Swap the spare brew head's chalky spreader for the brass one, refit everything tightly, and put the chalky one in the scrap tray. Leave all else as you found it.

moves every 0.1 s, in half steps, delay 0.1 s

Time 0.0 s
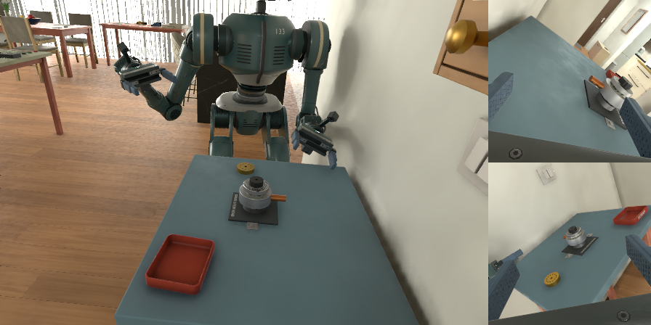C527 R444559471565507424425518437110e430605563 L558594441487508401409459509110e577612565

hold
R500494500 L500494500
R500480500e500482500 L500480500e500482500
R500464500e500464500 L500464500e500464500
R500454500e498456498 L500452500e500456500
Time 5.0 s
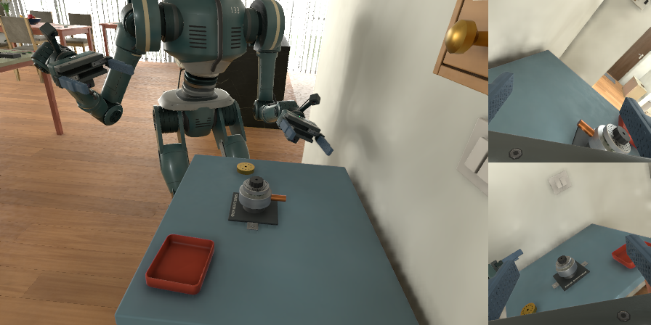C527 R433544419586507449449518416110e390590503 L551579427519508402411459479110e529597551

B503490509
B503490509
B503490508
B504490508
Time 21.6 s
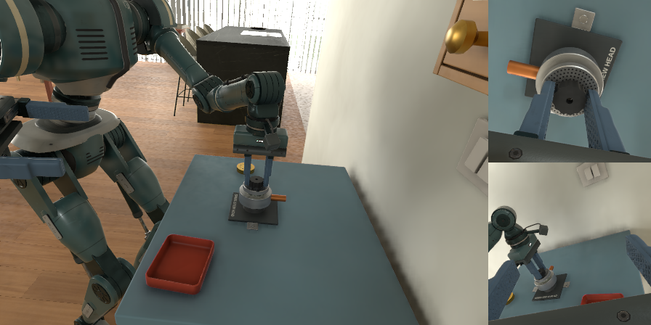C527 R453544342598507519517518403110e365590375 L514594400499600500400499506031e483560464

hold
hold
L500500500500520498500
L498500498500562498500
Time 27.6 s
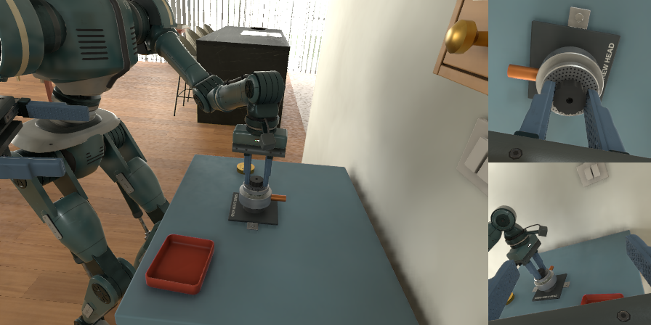C527 R453544342598507519517518403110e365589375 L514594400499600501400499503031e483560464

hold
hold
L500500500500500500500
hold
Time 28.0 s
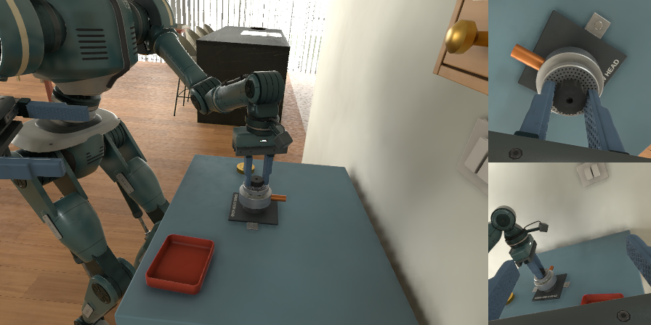C527 R453544342598507519517518403110e365589375 L514594400499600501403499478031e481561463

hold
hold
L500500500500502500510
L500500500500500500509
L500500500500500500500
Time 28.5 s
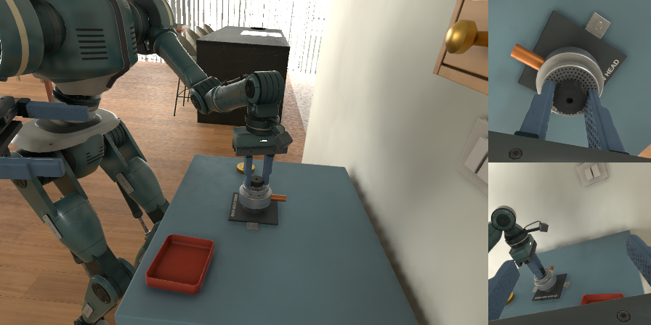C527 R453544342598507519517518403110e365589375 L514594400499600501403499478033e481561463

hold
hold
L498498498500532498500
L498498498500580498500
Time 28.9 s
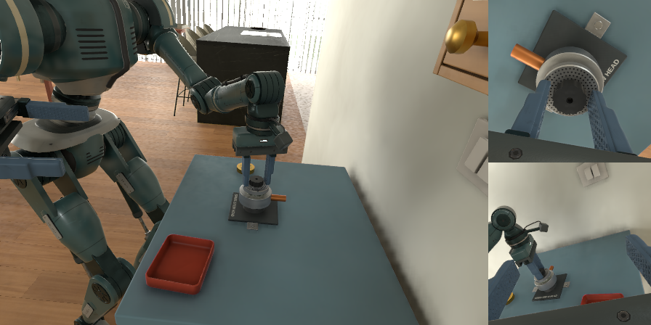C527 R453544342598507519517518403110e365589375 L514594400499600501402499480040e481561463

L500500498500610500500
L500500500500620502500
L500500500502620502500e527482518
L500500502502620502500
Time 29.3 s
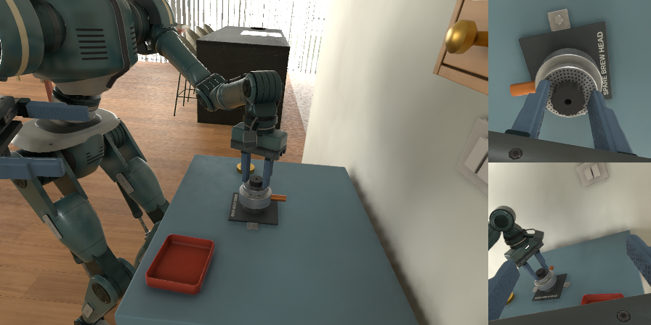C527 R453544342598507519517518403110e365589375 L514594400500600500418500557040e485559465

L500500502502620502500
L500500500502620502500
L502500500502620502500
L502500500502620502500
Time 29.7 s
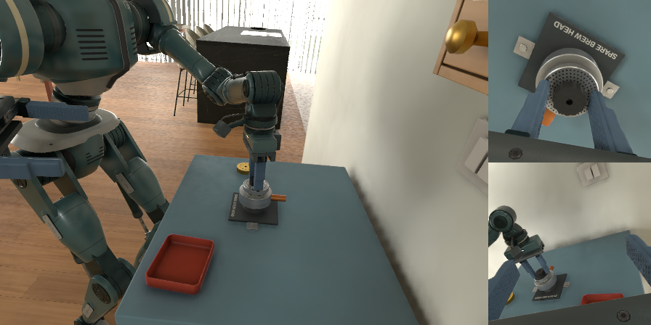C527 R453544342598507519517518403110e365590375 L514594400500600500493500600040e490556468

L500500500500622502500
L500500500502622502500e518476511
L500500500502620502500
L502500502502622502500
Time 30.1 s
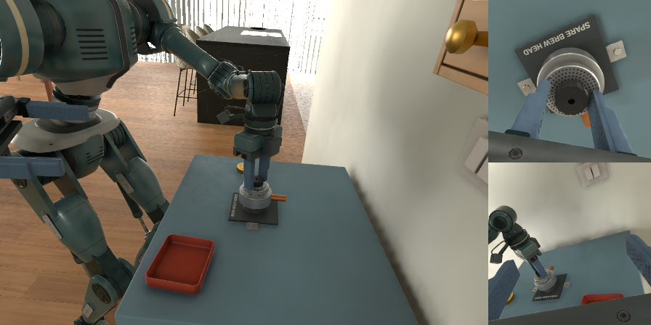C527 R453544342598507519517518403110e365589375 L514594399500600500573500568040e493551471

L500500500502620502500
L500500500502620502500
L500500500502618502500
L502500502502622502500
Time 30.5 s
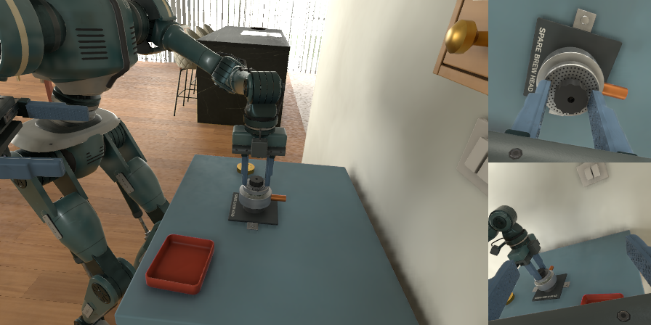C527 R453544342598507519517518403110e365589375 L514594400500600500599500485040e496548472

L500500500500620502500
L500498500500620502500
L500500500502620502500
L502500500502622500500e510478500
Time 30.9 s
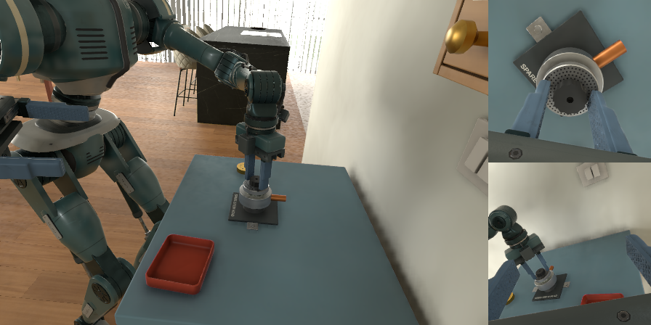C527 R453544342598507519517518403110e365589375 L514594400500600500551500414040e498544473

L500500500502620500500
L500500500502620502500
L500500500502620502500
L500500500502622502486
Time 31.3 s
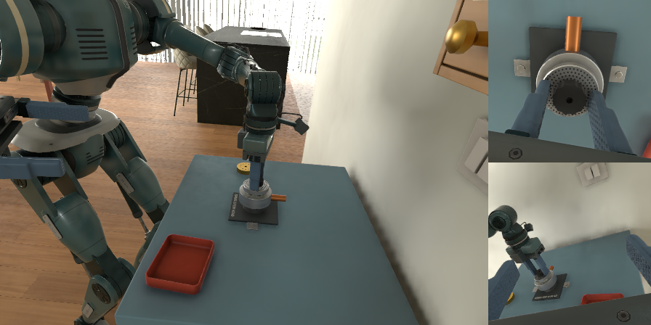C527 R453544342598507519517518403110e365589375 L514594400500600500465500406040e499541473

L500498500500590502500
L500500500500542502500
hold
L500500500500500500500
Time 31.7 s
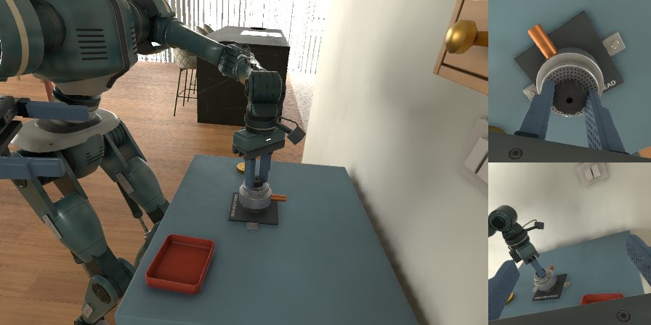C527 R453544342598507519517518403110e365589375 L514594400500600500422500437031e500539474

L500500500500468500500
L500500500498420498500
L500500500498388498500e498508500
L500500500498380498500
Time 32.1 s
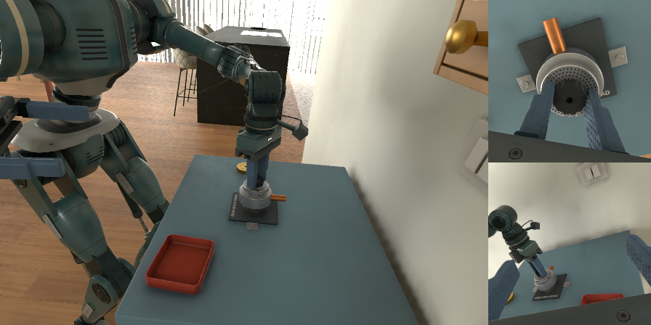C527 R453544342598507519517518403110e365589375 L514594400500600500452500412031e499540473

L500500500498380498500
L500500500498378498500
L500500500498378498500
L500500500498378498500
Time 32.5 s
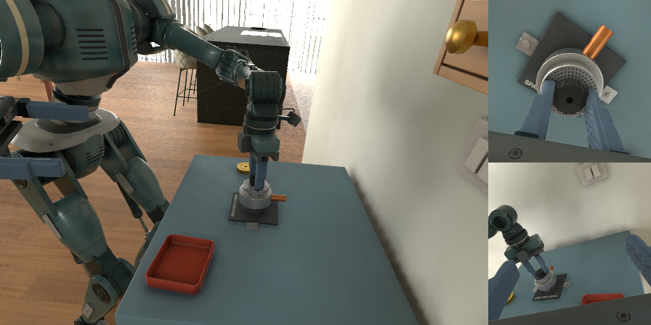C527 R453544342598507519517518403110e365589375 L514594400500600501538501407031e498543473

L500500500497378496500
L500500498497378496500e494512501
L500500498497378496500
L500500498497378496500
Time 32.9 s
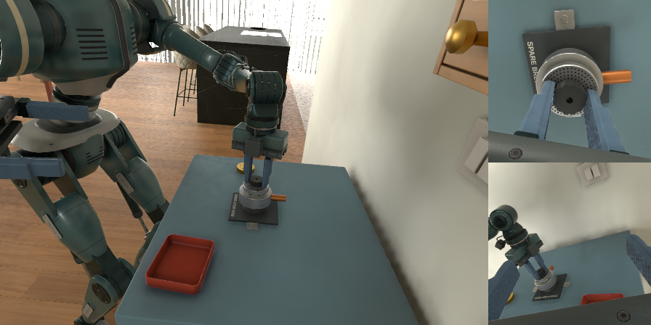C527 R453544342598507519517518403110e365589375 L514594400499600501596501472031e497546472

L500500498497378496500
L500500498497378496500
L498500498497378496500
L498500498499378496500
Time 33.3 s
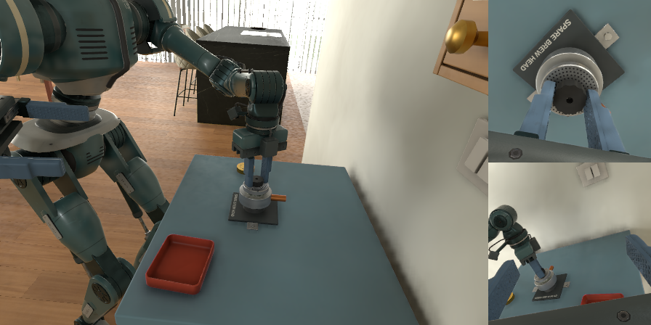C527 R453544342598507519517518403110e365589375 L514594400499600500582501557031e494550471

L498500498499378496500e488514492
L498500498500380498500
L498500498500380498500
L498500498498380498500
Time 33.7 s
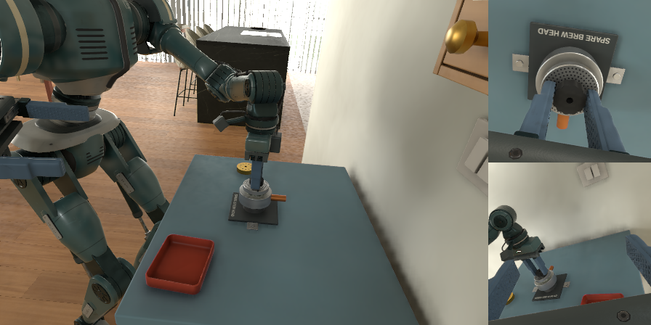C527 R453544342598507519517518403110e365589375 L514594400500600500505500600031e492553470

L498500498498380498500
L498498498498378498500
L498498498498378498500
L497498496497380496500e480516489
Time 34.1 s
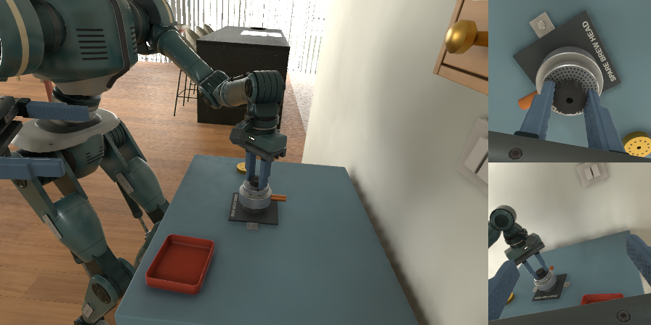C527 R453544342598507519517518403110e365589375 L514594400499600501425499566031e487557467

L497498496497380496500
L495498497497380496500
L495498497497410496500
L495498497500458498500
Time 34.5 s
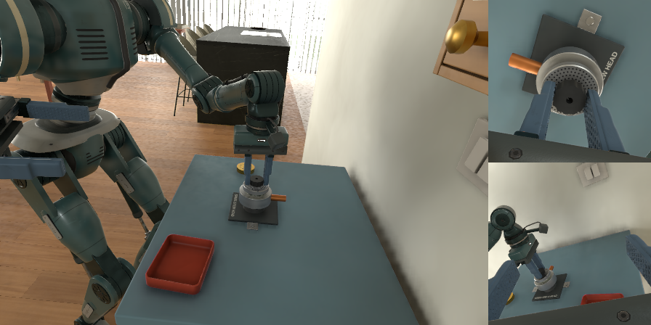C527 R453544342598507519517518403110e365590375 L514594400499600500401499485031e482560463

L495498497500492498500
hold
L500500500500500500500
hold
hold
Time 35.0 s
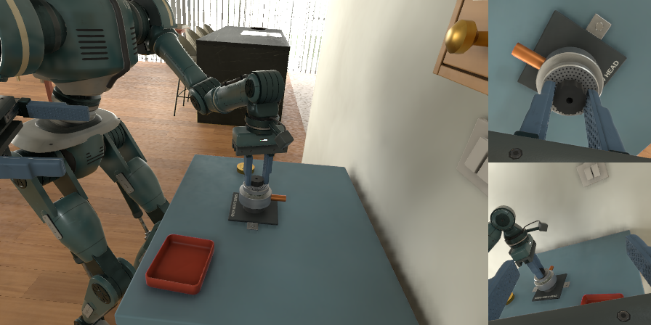C527 R453544342598507519517518403110e365589375 L514594400499600500403499475031e481561463

hold
hold
L500500500500500500510
L500500500500500500509
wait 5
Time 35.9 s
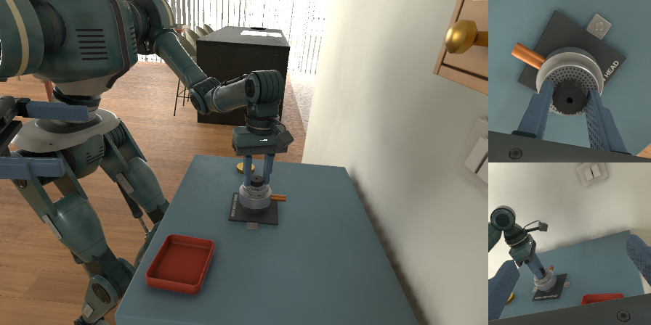C527 R453544342598507519517518403110e365590375 L514594400499600500403499475038e481561463

hold
L498500498500524498500
L498500498500572500500
L498498498502606500500
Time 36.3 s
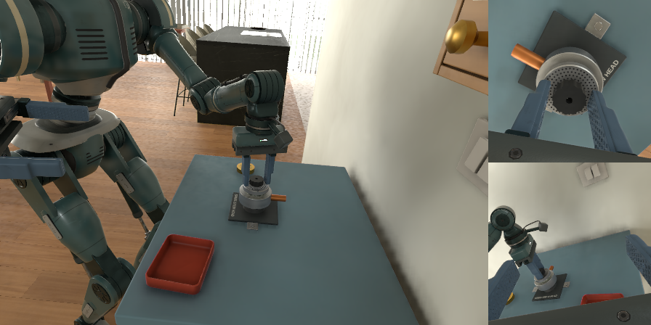C527 R453544342598507519517518403110e365590375 L514594400500600500402500481040e481561463

L500498500502620500500
L500500500502620502500
L500502502503620504500e527480518
L500500500500620502500
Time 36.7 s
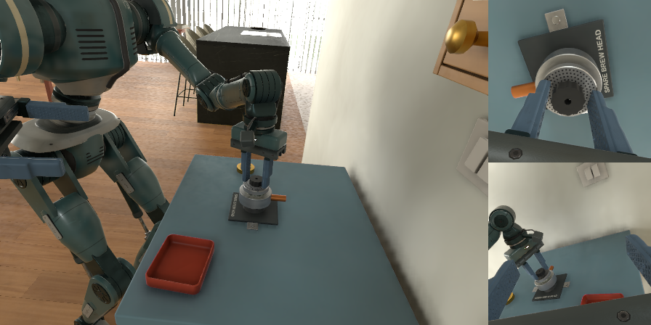C527 R453544342598507519517518403110e365590375 L514593400501600500421500561040e486559466

L502500502500620502500
L502500500502622502500
L500500500502622502500
L500500500502620502500
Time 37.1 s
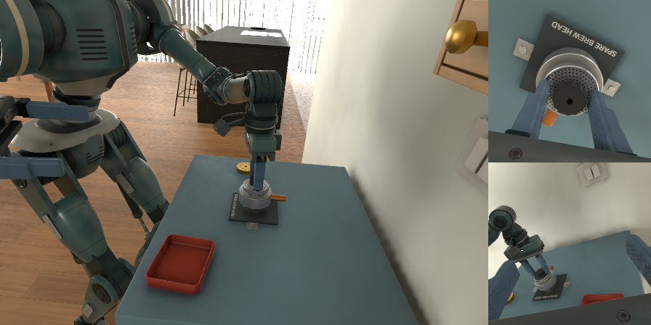C527 R453544342598507519517518403110e365590375 L514593400500600500498500600040e490555469

L500498500502622502500
L500500500502620502500
L502500500500620502500e518476509
L502500502502620502500
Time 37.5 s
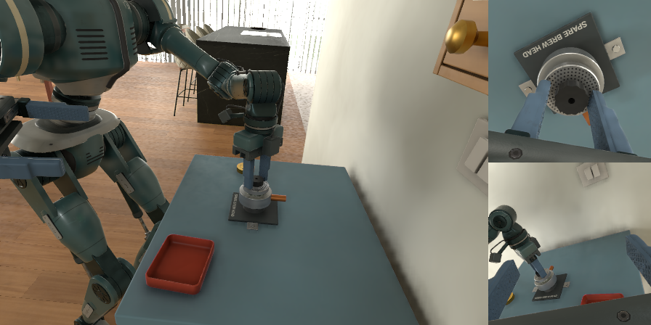C527 R453544342598507519517518403110e365590375 L514593399500600500577500564040e493551471

L500498500502622502500
L500500500502622502500
L500500500500620502500
L500500500502622502500
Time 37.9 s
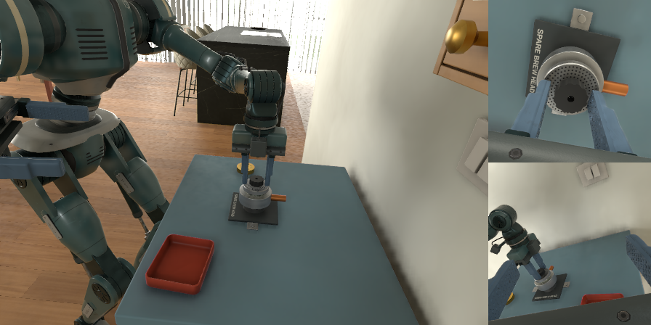C527 R453544342598507519517518403110e365589375 L514593399500600500598500481040e496547472

L500500500502622502500
L500500500502622502500
L502500500500622502500
L502498500500620502500
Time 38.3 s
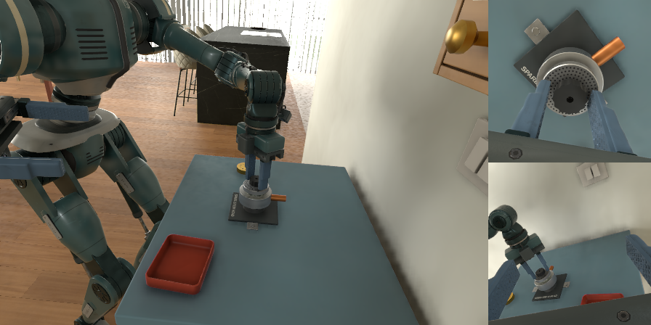C527 R453544342598507519517518403110e365589375 L514593400500600500545500411040e498544473

L500500502502622500500e509482507
L500500500502622500500
L500500500502622502500
L500500500500600502486
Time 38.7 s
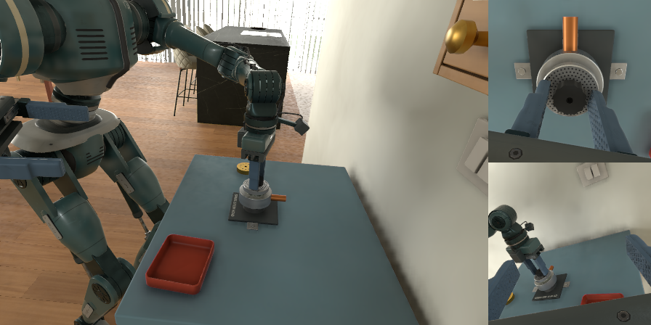C527 R453544342598507519517518403110e365590375 L514593400500600500459500409040e499540473

L500500500500552502500
hold
hold
L500500500500476498500
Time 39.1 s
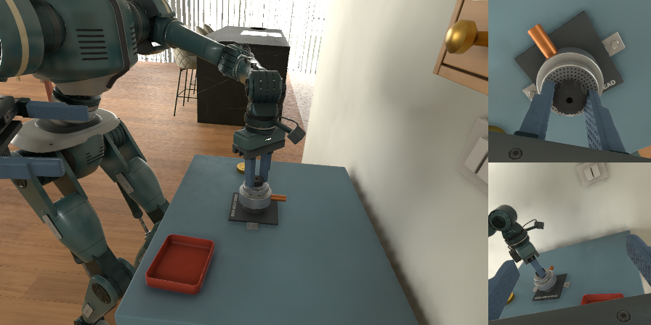C527 R453544342598507519517518403110e365590375 L514593400500600500423500437031e500539473

L500500500500430498500
L500500500498394498500
L500500500498382498500e498508500
L500500500498378498500
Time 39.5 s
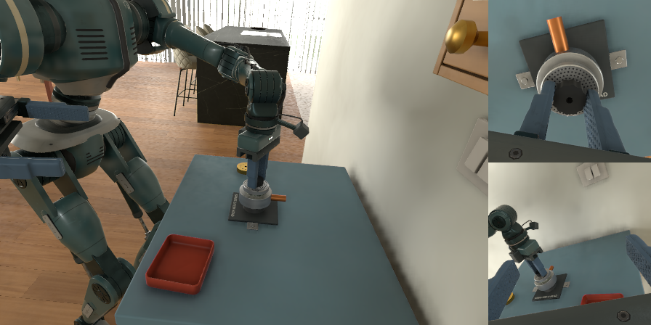C527 R453544342598507519517518403110e365590375 L514593400500600500458500409031e499541473

L500500500498378498500
L500500500498380498500
L500500500498380498500
L500500498498378498500
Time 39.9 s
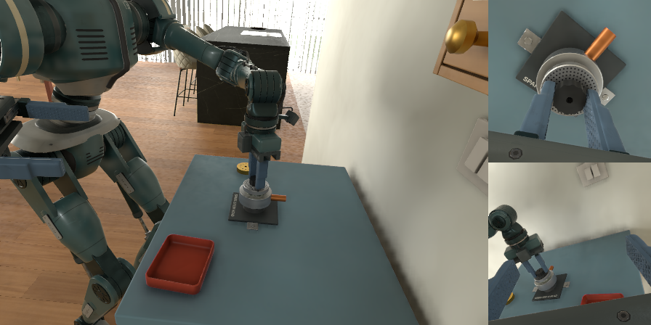C527 R453544342598507519517518403110e365590375 L514593400500600500544500410031e498543473

L500500498498380498500
L500500498497378496500e494512499
L500500498497378496500
L500500498497378496500
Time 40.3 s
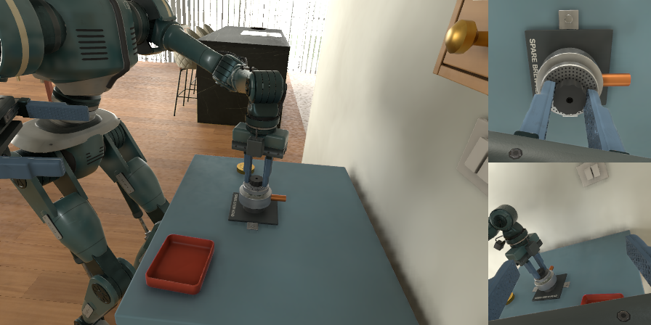C527 R453544342598507519517518403110e365590375 L514593400499600501598501479031e496546472

L500500498497380496500
L498500498497380494500
L498500498497378494500
L498500498499378496500
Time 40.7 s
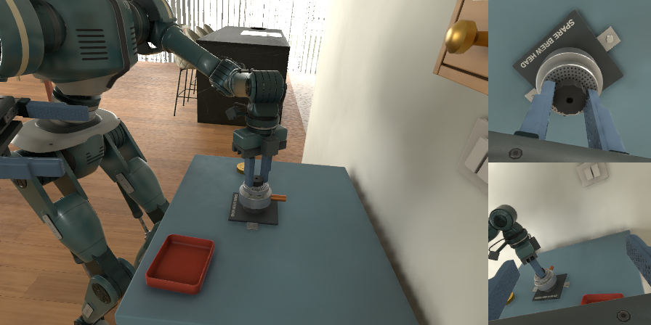C527 R453544342598507519517518403110e365590375 L514593400499600500577501563031e494550471

L498500498500380498500
L498500498500380498500e487514492
L498500498500380498500
L498500498498378498500
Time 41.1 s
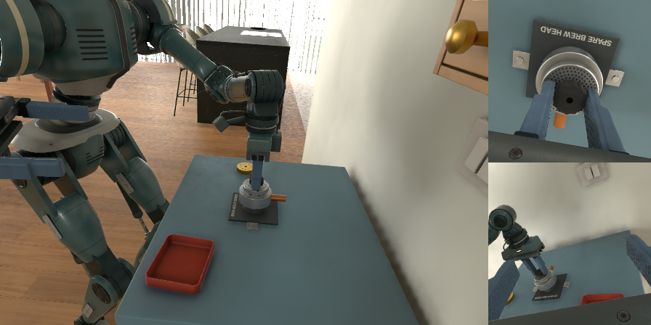C527 R453544342598507519517518403110e365590375 L514593400500600500499500600031e491554469

L498498498498378498500
L498498498498378498500
L498500498500380498500
L498500498500378498500e477512486
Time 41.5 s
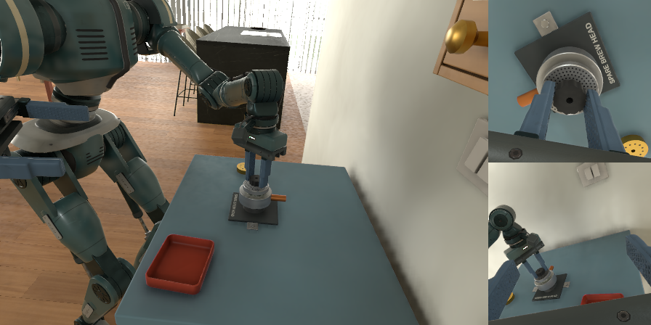C527 R453544342598507519517518403110e365590375 L514593400500600500421500561031e486558466

L498498498498380498500
L498496498498402498500
L496494499500450500500
L496494499500486500500
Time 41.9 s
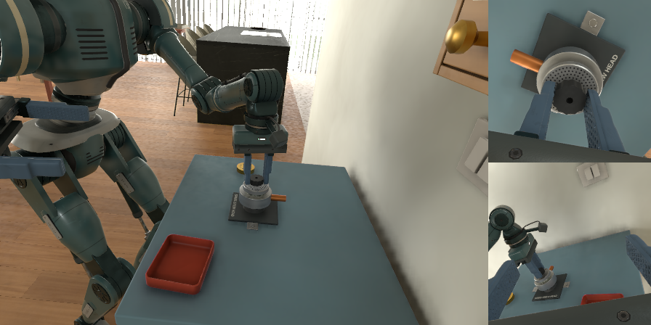C527 R453544342598507519517518403110e365589375 L514593400500600500402500481031e482561463

hold
L498498498
hold
hold
L498486498
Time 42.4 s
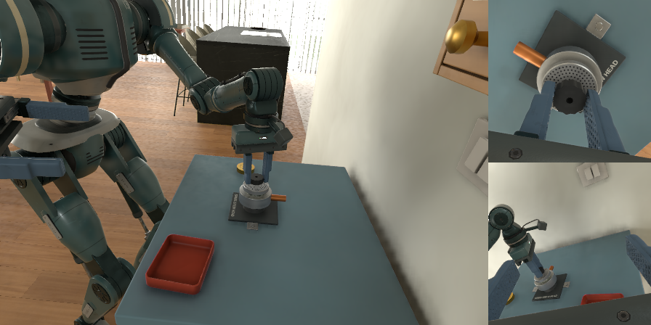C527 R453544342598507519517518403110e365589375 L514592400500600500403500475031e481561462

L498476500500504500500
L510472509499508496500
R502502502500500500464 L526474520501514492500
R512508512499498504500 L547478537503524483500
